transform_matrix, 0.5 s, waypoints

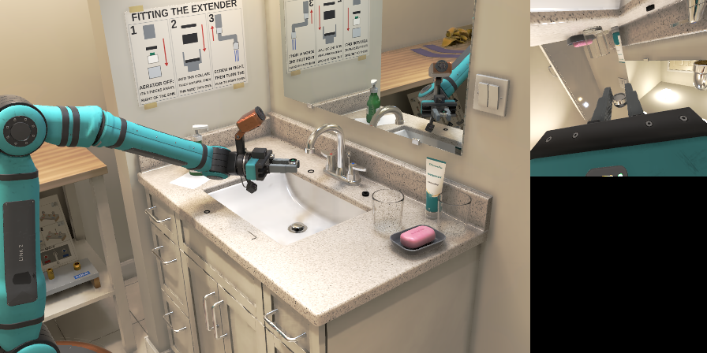R 698 421 131, 100 -7 1, 7 100 0, 23. Base. Camera 927 -971 733, -20 89 -41, 98 19 -6
matrix: 0.008 0.074 0.997 0.698 0.003 0.997 -0.074 0.421 -1.000 0.004 0.007 0.131; gripper: 0.023
base: 0.000 0.000 0.000

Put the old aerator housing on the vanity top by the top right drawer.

matrix: 0.005 -0.455 0.890 0.699 0.006 0.890 0.455 0.227 -1.000 0.003 0.007 0.127; gripper: 0.000
